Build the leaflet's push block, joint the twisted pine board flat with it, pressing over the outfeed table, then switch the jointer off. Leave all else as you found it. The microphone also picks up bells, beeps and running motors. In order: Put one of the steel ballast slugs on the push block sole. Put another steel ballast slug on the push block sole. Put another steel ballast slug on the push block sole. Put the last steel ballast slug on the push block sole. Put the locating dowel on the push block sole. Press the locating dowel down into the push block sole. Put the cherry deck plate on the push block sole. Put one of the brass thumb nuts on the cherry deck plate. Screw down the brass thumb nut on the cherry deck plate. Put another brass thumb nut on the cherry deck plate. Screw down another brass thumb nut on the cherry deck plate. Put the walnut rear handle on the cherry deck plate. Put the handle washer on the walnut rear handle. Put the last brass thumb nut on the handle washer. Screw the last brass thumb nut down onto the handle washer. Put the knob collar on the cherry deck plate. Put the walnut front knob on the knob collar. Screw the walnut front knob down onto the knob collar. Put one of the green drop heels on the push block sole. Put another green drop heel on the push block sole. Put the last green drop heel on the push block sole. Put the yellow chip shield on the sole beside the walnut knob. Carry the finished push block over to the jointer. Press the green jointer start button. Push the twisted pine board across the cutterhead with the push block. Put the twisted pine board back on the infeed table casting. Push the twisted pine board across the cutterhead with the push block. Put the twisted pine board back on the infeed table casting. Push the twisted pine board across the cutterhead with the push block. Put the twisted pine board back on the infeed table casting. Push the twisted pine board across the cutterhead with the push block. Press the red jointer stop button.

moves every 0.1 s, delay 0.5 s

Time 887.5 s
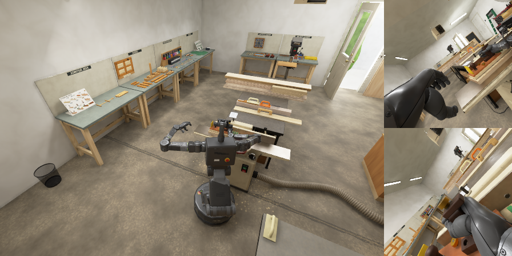C536 R603829717433491574575492566000t513546620i521546624m504545624r487546621l473551608e677815628 L485816683544578544445562444057t515489624i521417625m504417625r487416621l473415609e426793578

R470512516
R469512516
R468512516
R469512516
R470512516
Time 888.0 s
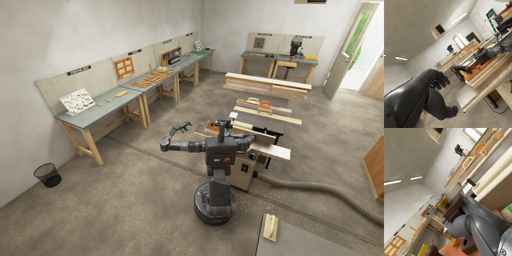C536 R591829724433491574575492566000t513546620i521546624m504545624r487546621l473551608e668818635 L485816683544578544445562444057t515489624i521417625m504417625r487416621l473415609e426793578

R470512516
R470512516
R469512516
R469512517
R469512516
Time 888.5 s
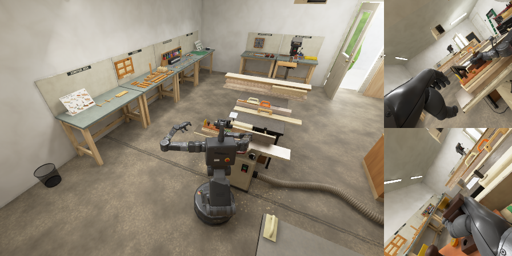C536 R580829730433491574575492566000t513546620i521546624m504545624r487546621l473551608e658820641 L485816683544578544445562444057t515489624i521417625m504417625r487416621l473415609e426793578

R469512516
R470512516
R471513516
R471513515
R471512515
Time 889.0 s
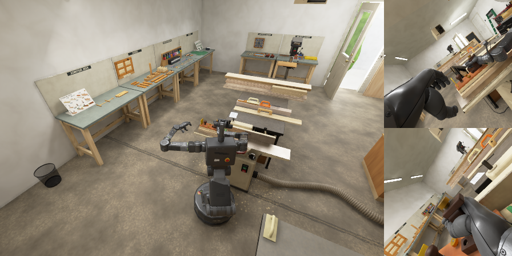C536 R569829735433492574575492566000t513546620i521546624m504545624r487546621l473551608e646822645 L485816683544578544445562444057t515489624i521417625m504417625r487416621l473415609e426793578

R472512515
R473512515
R473512515
R473512515
R474512514
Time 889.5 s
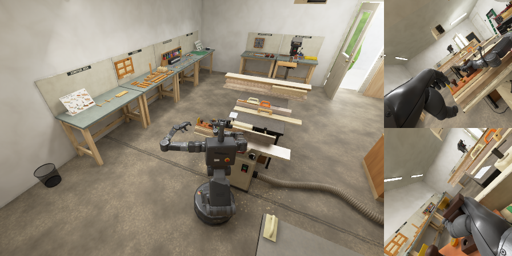C536 R557829742433491574574492566000t513546620i521546624m504545624r487546621l473551608e633824649 L485816683544578544445562444057t515489624i521417625m504417625r487416621l473415609e426793578

R475512513
R475512513
R475512513
R475512512
R478512509
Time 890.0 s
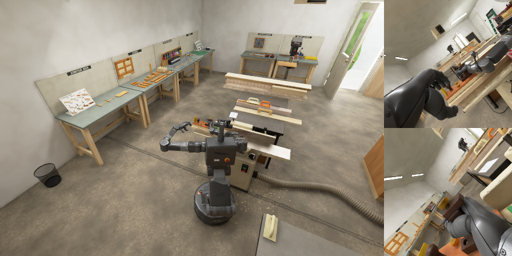C536 R545829748433491574574492566000t513546620i521546624m504545624r487546621l473551608e618824650 L485816683544578544445562444057t515489624i521417625m504417625r487416621l473415609e426793578

R486512504
hold
hold
R501510494
hold
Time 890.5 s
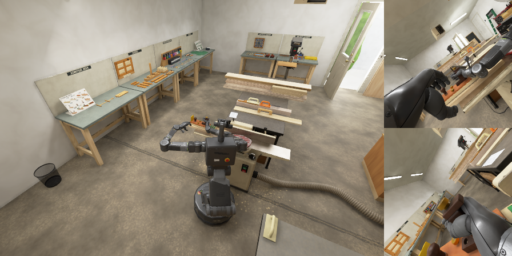C536 R534829755434490574575495566000t513546620i521546624m504545624r487546621l472551608e598821648 L485816683544578544445562444057t515489624i521417625m504417625r487416621l473415609e426793578

R500510494
hold
hold
hold
R500509494
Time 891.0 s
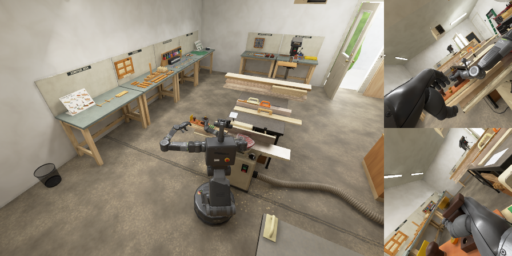C536 R532830756434492575575493566000t513547620i521546624m504546624r487546621l473551608e583817643 L485816683544578544445562444057t515489624i521417625m504417625r487416621l473415609e426793578

hold
hold
hold
hold
hold
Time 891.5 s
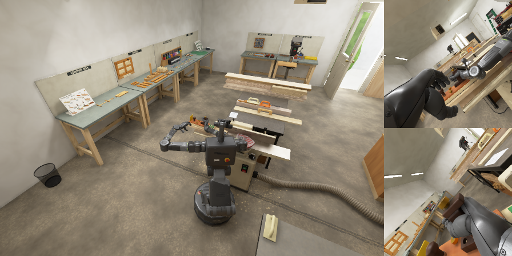C536 R532830756434492575575493566000t513547620i521546624m504546624r487546621l473551608e583817643 L485816683544578544445562444057t515489624i521417625m504417625r487416621l473415609e426793578

hold
hold
hold
hold
hold
